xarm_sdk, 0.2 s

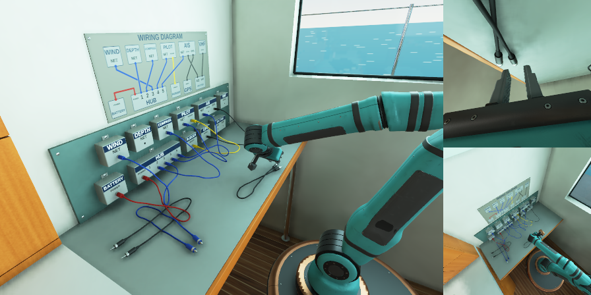R 368 -155 37, -10 -70 -71, 99 -14 0, 24. Camera 107 696 531, 47 -76 -44, -86 -51 -4
arm.set_servo_cartesian([368.2, -154.8, 36.8, -179.7, 44.7, 82.3])
arm.set_gripper_position(183)

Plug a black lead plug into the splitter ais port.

arm.set_servo_cartesian([368.1, -161.7, 15.9, -179.9, 44.7, 82.2])
